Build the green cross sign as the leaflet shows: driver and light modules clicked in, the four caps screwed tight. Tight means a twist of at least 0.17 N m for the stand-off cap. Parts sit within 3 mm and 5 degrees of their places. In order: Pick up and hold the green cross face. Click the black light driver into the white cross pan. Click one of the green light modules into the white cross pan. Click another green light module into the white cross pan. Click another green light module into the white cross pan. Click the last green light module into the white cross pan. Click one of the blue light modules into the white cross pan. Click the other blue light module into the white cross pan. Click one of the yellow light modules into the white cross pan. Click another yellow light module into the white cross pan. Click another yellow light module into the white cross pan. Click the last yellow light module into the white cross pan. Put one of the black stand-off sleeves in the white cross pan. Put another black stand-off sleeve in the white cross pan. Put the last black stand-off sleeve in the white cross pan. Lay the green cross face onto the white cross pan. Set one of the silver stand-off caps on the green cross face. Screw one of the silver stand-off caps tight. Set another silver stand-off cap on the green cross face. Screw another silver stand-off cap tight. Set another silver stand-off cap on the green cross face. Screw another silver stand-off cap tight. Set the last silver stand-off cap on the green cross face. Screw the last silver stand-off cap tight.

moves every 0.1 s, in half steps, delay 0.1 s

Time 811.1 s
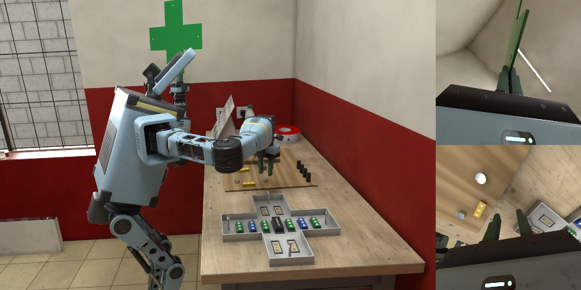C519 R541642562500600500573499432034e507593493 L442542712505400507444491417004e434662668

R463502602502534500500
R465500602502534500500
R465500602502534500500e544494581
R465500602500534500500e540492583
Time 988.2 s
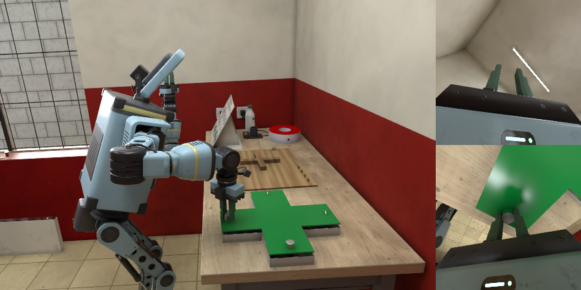C519 R502650487499600500561501421023e436583451 L428541701505400508446491416030e422662657

R502502500498606498500e498500500
R502502500498608498500
R502502500498608498500e500500500
R502502498498606498500
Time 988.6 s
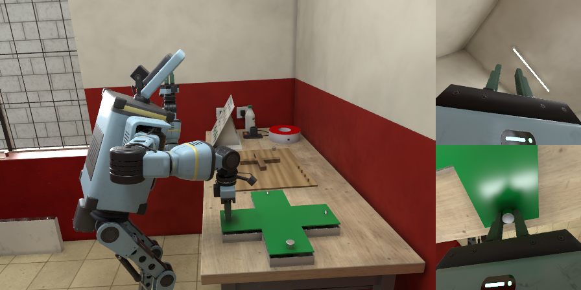C519 R502650488500600501486500401023e435583451 L428541701505400508446491416030e422663658

R502502498498606498500e502498500
R502502498498606500500
R502502498498606500500e502498500
R502502498498608500500
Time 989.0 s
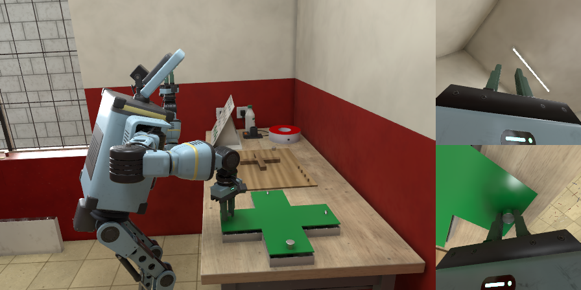C519 R502650488500600500420500441023e436582451 L428541701505400508446491416030e422662657

R502502498498608500500e502498500
R502502498500606500500
R500502498500606500500e500498500
R500502498498608498500
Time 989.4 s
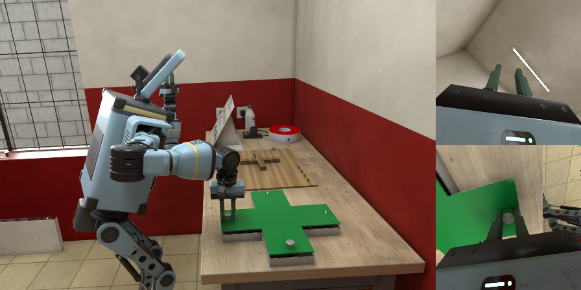C519 R502651488499600500401499516023e436582451 L428541701505400508446491416030e422663658

R500502498498600498500e500498500
R500502498500562500500
R500502498500522500500
hold
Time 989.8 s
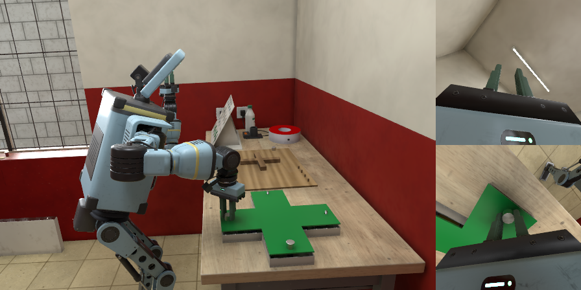C519 R502651488499600500420499560023e436581451 L428541701505400508446491416030e422662657

hold
R500500498500456500510
R500500498500412500509e498504500
R500500500500394500500
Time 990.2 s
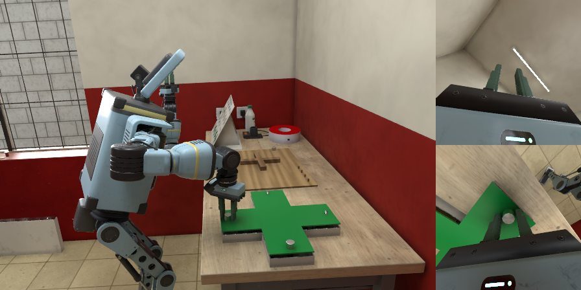C519 R503651487500600500405500532033e436582451 L428541701505400508446491416030e422662658

R500500502500392500500e500506500
R500500500500394500500
R500500500500394500500e500504500
R500500500500394502500
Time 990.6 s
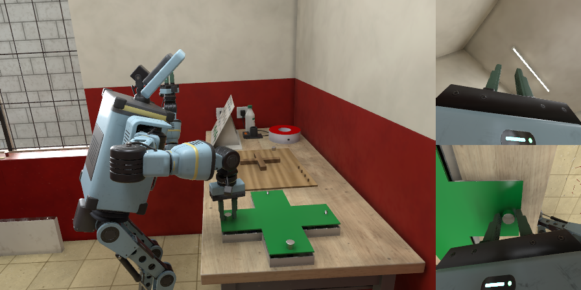C519 R502651487500600500411500455032e435582451 L428541701505400508446491416030e422663658

R500500500500392502500e500508498
R500500500500392500500
R500500500500394500500
R500500500500394500500e500502500
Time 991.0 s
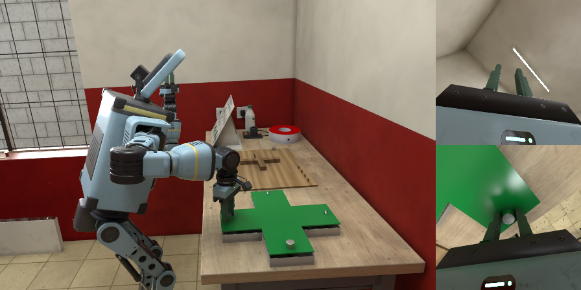C519 R502651487500600500470500404032e436583451 L428541701505400508446491416030e422662657

R500500500500394502500
R500500500500394502500e502504500
R500500500500392500500
R500500500500394500500e498506500
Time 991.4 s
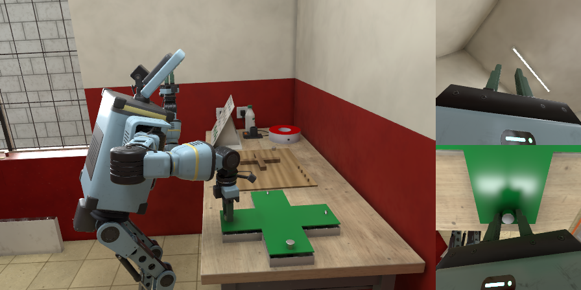C519 R503651487500600500548500412032e435583451 L429541701505400508446491416030e422663658

R500500500500394500500
R500500500500392502500e498506498
R500500500500394502500
R500500500500394500500
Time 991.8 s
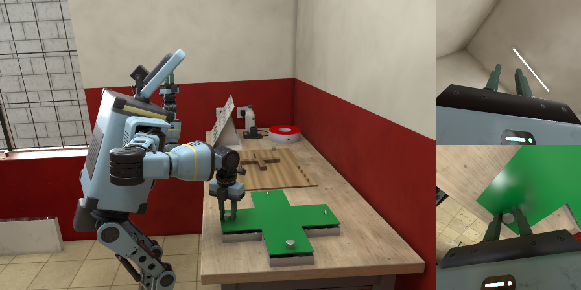C519 R502651487500600500596500473032e435584451 L428541701505400508446491416030e422662657

R500500500500394500500e498504500
R500500500500392502500
R502500500500392502500e500506498
R500500500500394500500
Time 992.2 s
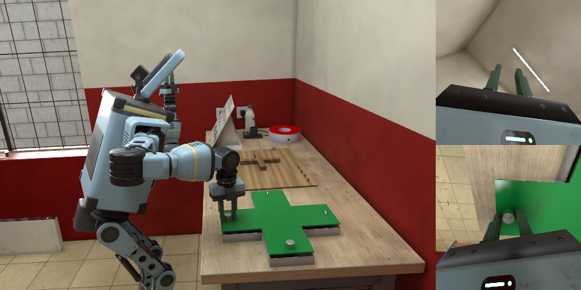C519 R503651487500600500587500550032e435585450 L428541701505400508446491416030e422662658

R500500500500394500500e500504500
R500500500500394502500
R500500500500394502500e504504500
R500500500500394502500
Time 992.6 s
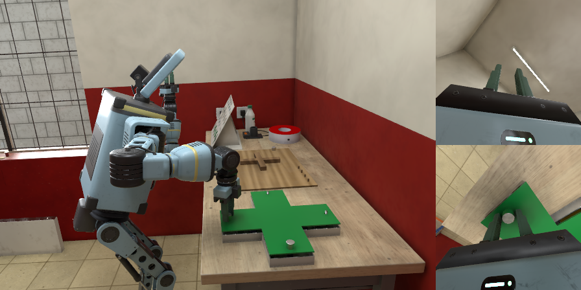C519 R503651487500600500525500597032e435585450 L428541701505400508446491416030e422662657

R500500500500408500468e500506500
R500500500500480500500
R498500500500560500500
R500500500500600500500e500498500
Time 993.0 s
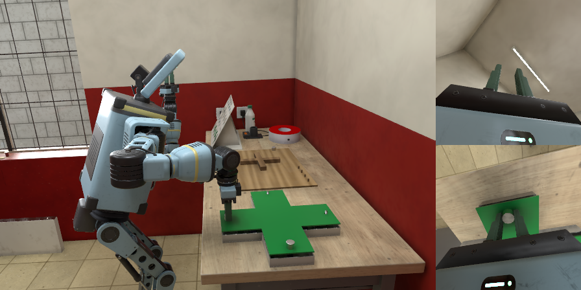C519 R503651487500600500509500600023e435585450 L428541701505400508446491416030e422662658

R500502500500608500500
R500502500500608498500e498500500
R500502500500606498500
R500502500500606500500e500500500
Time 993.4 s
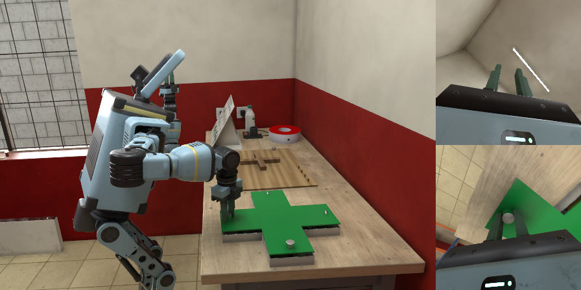C519 R503651487500600500578500563023e435585450 L428541701505400508446491416030e422662658

R500502500500606498500
R500502502500608498500e500498500
R500502502500608498500
R502502502500606498500e500500500
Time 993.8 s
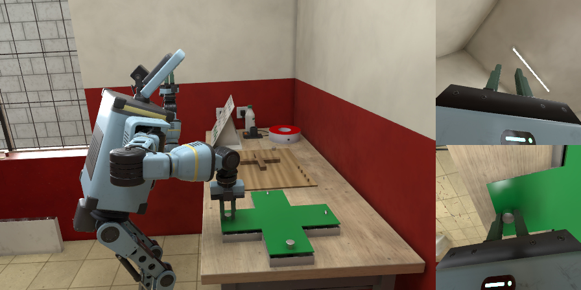C519 R502651487500600500599500488023e435584450 L428541700505400508446491416030e422662657

R502502502500606498500
R502502500500606498500e498500500
R502502500500608498500
R502502500498608498500e500498500
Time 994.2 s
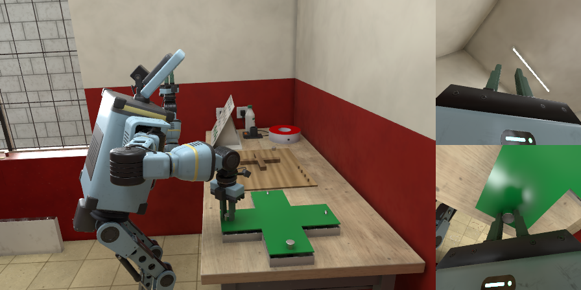C519 R502651487499600500561501421023e436584451 L428541701505400508446491416030e422662658

R502502500498606498500
R502502500498606498500e500498500
R502502500498608498500
R502502500498608498500e500498500
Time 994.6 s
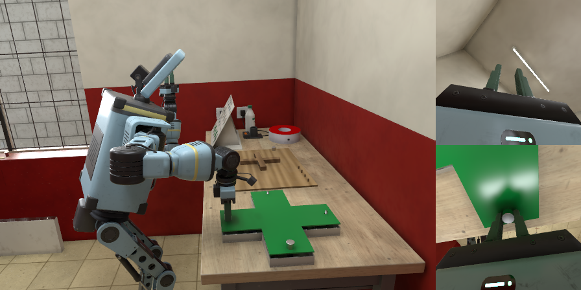C519 R502651488500600500486500401023e436583451 L428541701505400508446491416030e422662658

R502500498498606498500
R502500498498606500500e502500500
R502500498498606500500
R502500498498606500500e500498498
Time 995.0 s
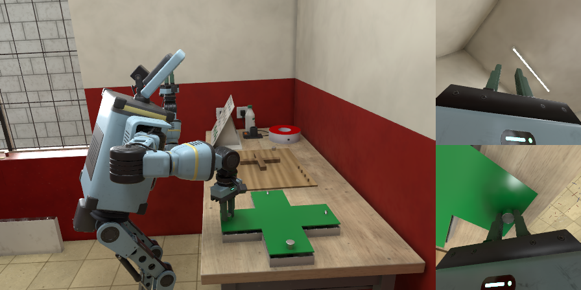C519 R502651488500600500420500441023e436583451 L428541701505400508446491416030e422663658

R502500498498608500500
R502500498498608498500e502498500
R502500498500608498500
R500500498500606498500
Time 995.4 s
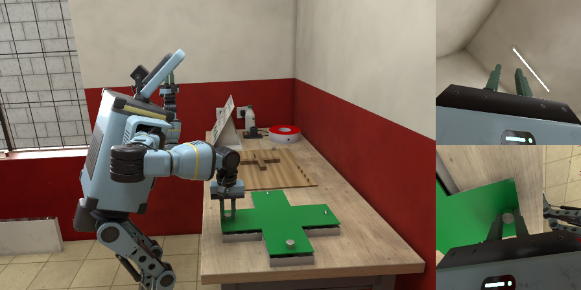C519 R502651488499600500401499517023e436582451 L428541701505400508446491416030e422662657

R500500498500600498500e500496502
R500500498500562500500
R500500498498522500500
hold
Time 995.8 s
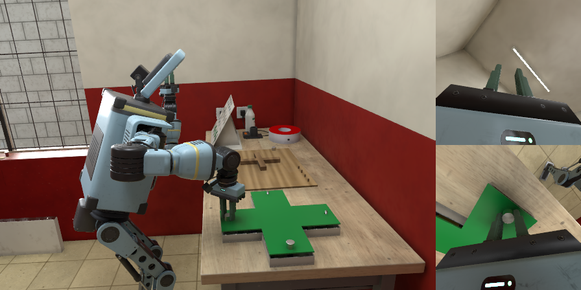C519 R503651488499600500420499560023e436581451 L428541701505400508446491416030e422662657

hold
R500500498500458500510
R500500498500414500509e494506497
R500500500500396500500
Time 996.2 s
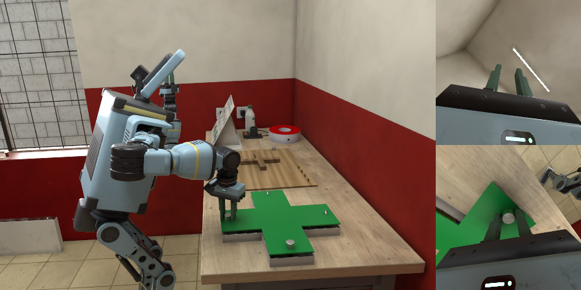C519 R503651487499600500406499533033e436582451 L428541701505400508446491416030e422662657

R500500500500394500500
R500500502500396500500e500504500
R500500500500396500500
R500500500500396500500e500506500
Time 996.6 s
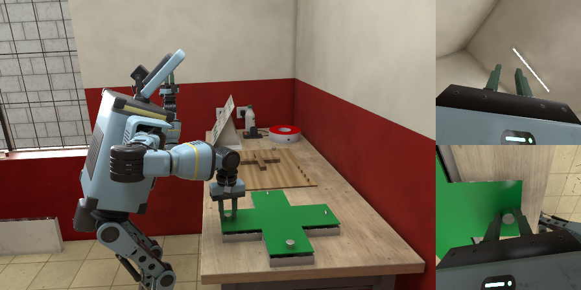C519 R503651487500600500410500457032e436582451 L428541701505400508446491416030e422663658

R500500500500396502500
R500500500500396502500e498506498
R500500500500396500500
R500500500500396500500
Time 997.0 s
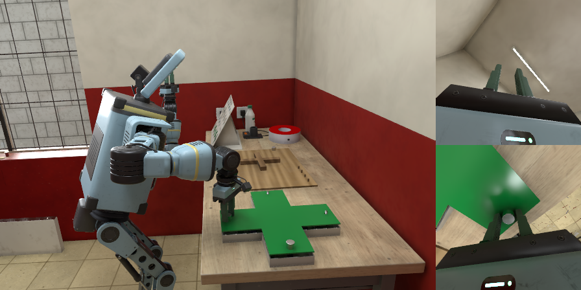C519 R503651487500600500466500406032e436583451 L428541701505400508446491416030e422662658

R500500500500396500500e500504500
R500500500500396500500
R500500500500396502500e498506498
R500500500500394502500
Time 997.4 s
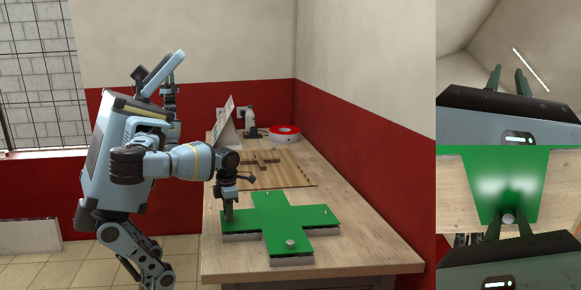C519 R502651487500600500542500409032e435584451 L428541701505400508446491416030e422662657

R500500500500394500500e500504500
R500500500500396500500
R500500500500396500500e500504500
R500500500500396502500
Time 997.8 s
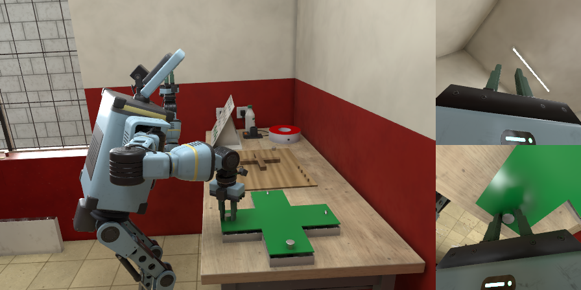C519 R503651487500600500594500466032e435584450 L428541701505400508446491416030e422662657

R500500500500396502500e500506500
R500500500500396500500
R500500500500396500500
R500498500500396500500e502504500
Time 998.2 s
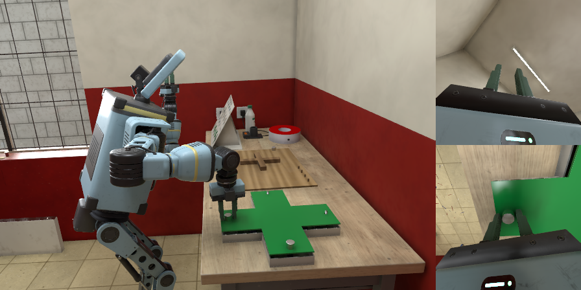C519 R502651487501600500591499542032e435584451 L428541701505400508446491416030e422663658

R500500500500410502468
R500502500500482500500
R500502500500558500500e500500500
R500502500500594500500
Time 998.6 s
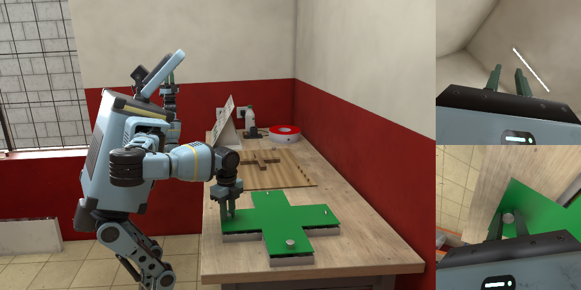C519 R502651487500600500583500556024e435585450 L428541701505400508446491416030e422662657

R500502500500604500500e502498500
R500502500500604498500
R500502500500602498500e500500500
R500502500500602498500
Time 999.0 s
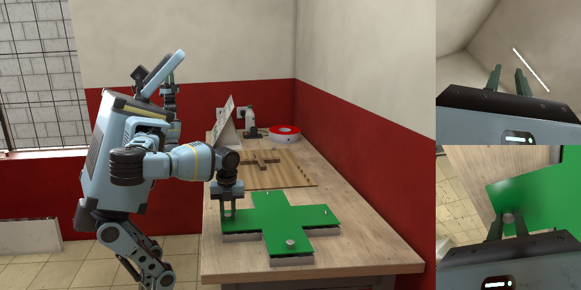C519 R502651487500600500599500483024e435584450 L428541701505400508446491416030e422662657

R502502500500602498500e500500500
R502502500500602498500
R502502500500602498500e498502500
R502502500498602498500
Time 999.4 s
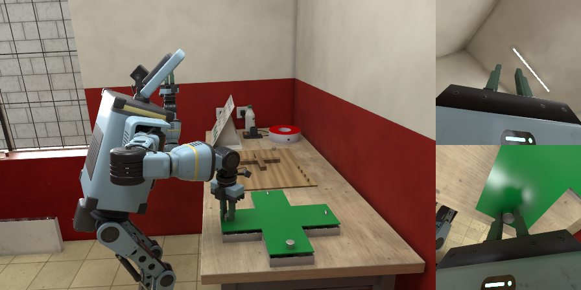C519 R502651487500600500560501420024e436584451 L428541701505400508446491416030e422662657

R502502500498602498500
R502502500498602498500e500498500
R502502500498602498500
R502502500498602498500
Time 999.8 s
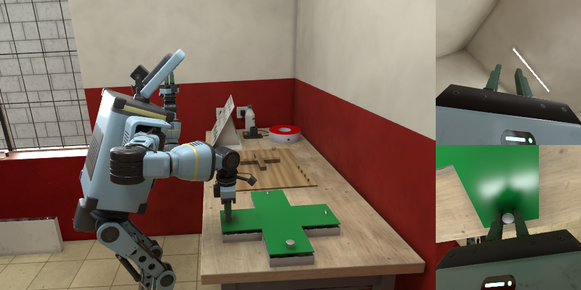C519 R502651488500600500488500401024e436583451 L428541701505400508446491416030e422663658

R502502500498602498500e500500500
R502502500498602500500
R500502500500604500500
R500502500500604498500e500498500
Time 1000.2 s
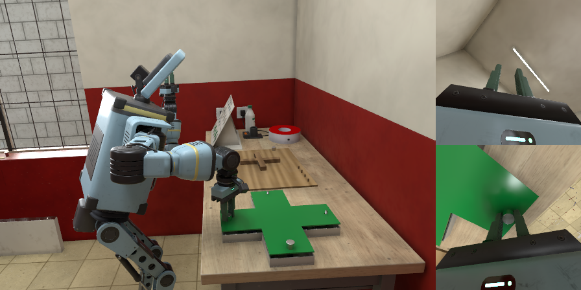C519 R503651487500600500423500436024e436582451 L428541700505400508446491416030e422663658

R500502500500598500500
R500500500500562500500
R500500500500524500500
R500500500500506500500
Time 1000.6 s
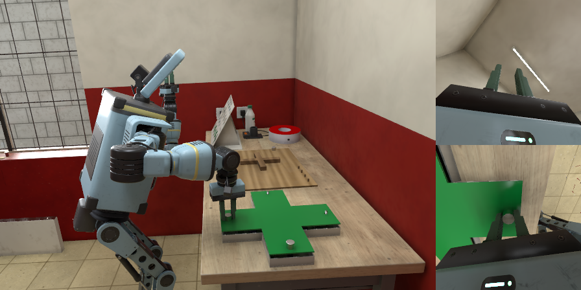C519 R502651487500600500403500476024e436582451 L428541701505400508446491416030e422662657

hold
R500500500500502500510
R500500500500502500508
hold
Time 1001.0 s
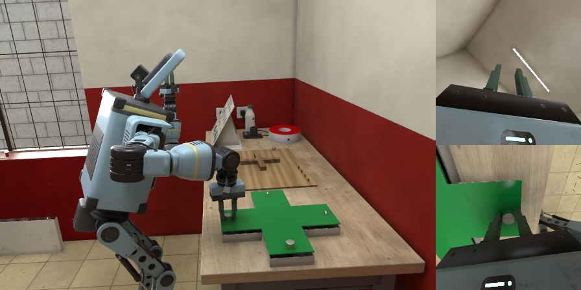C519 R502651487500600500403500477033e436582451 L428541701505400508446491416030e422662657

hold
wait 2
R502486502500498500500
R505472507500494500500
R514466519500486500500e520510500
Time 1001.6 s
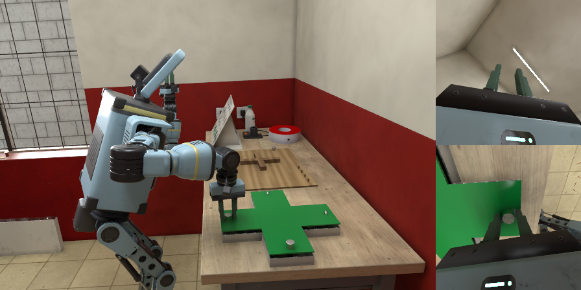C519 R503649488500600500403500476032e436582451 L428541701505400508446491416030e422662657

R527466537500474500500
R537474558500458500500
R541484574500446500500
R542492590500438500500
